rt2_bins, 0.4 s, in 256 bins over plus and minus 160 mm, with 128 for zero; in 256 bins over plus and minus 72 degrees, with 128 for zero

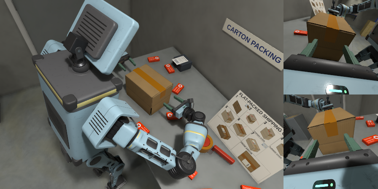R 440 -204 168, 1 98 -18, 100 -1 2, 80. L 440 205 166, 0 -98 -18, -100 0 0, 80. Base. Camera -176 -626 1066, 43 49 -76, 76 -65 2

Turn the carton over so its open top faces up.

0 129 134 120 128 128 129 70 128 122 120 128 128 128 70 128 128 128
